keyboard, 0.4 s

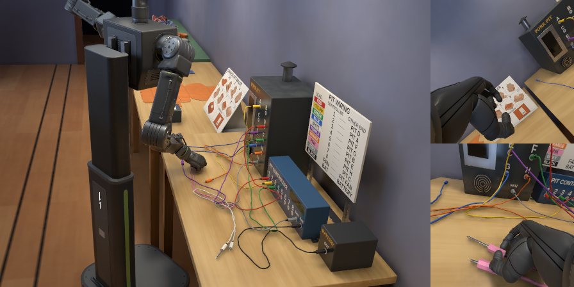R -25 991 1883, 6 86 50, 99 2 -16, 2, tips 20 28 88, 15 48 92, 5 37 53, -8 34 49, -18 34 43. L -218 640 2286, 33 94 8, -92 34 -21, 13, tips 14 -22 90, 14 -58 92, 5 -37 62, -8 -34 55, -18 -33 50. Base. Camera 994, 2 42 91, 100 -5 0

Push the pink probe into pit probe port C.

R> d16 r3 s2 j1 x2 thumb 0 1 0 ring -1 1 -1 little -1 2 -1 L> d1 w1
